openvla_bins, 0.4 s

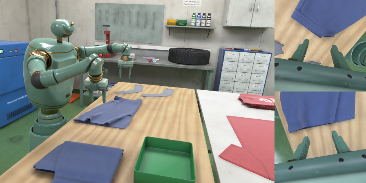R -207 44 1127, -1 87 50, 98 11 -17, 57. L -92 -107 1592, -4 100 4, -98 -3 -20, 57. Base. Camera 525, 5 -96 -28

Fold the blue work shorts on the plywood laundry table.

140 142 137 121 127 129 125 122 133 128 137 77 120 132 128 128 128
